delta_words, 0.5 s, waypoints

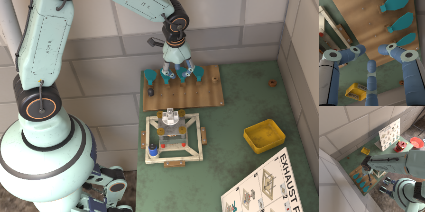R -27 892 893, -1 99 10, 82 -5 57, 27, tips 0 -22 147, 19 10 147, -19 11 147. Base. Camera 1035, -8 77 64, 99 10 0

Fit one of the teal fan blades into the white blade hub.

R right 12 down 68 away 73 tipaway 3 cw 5 open 1t500500500i501500500m499500500 B500500500
